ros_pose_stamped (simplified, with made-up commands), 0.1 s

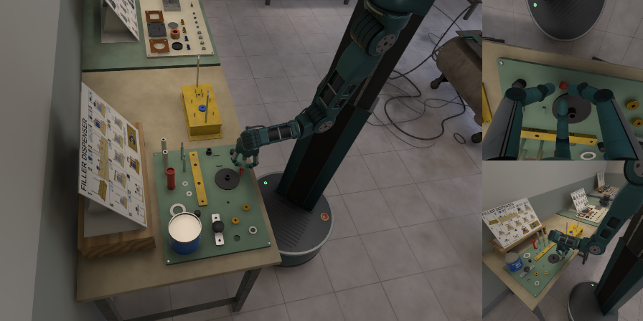R 277 -222 829, 0 0 -100, 91 42 0, 23, tips 0 -23 152, 16 9 151, -16 9 151. Base. Camera 1084 73 1974, -56 -22 -80, -51 85 13
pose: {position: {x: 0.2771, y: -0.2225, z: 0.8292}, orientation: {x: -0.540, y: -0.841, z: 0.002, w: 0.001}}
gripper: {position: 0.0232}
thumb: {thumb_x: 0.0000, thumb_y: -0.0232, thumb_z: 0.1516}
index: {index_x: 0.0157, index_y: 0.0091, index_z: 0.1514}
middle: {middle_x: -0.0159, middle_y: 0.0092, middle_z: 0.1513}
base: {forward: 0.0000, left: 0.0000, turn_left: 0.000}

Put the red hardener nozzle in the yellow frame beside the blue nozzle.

pose: {position: {x: 0.2788, y: -0.2239, z: 0.8211}, orientation: {x: -0.544, y: -0.839, z: 0.002, w: 0.001}}
gripper: {position: 0.0234}
thumb: {thumb_x: 0.0000, thumb_y: -0.0222, thumb_z: 0.1516}
index: {index_x: 0.0147, index_y: 0.0091, index_z: 0.1514}
middle: {middle_x: -0.0149, middle_y: 0.0092, middle_z: 0.1513}
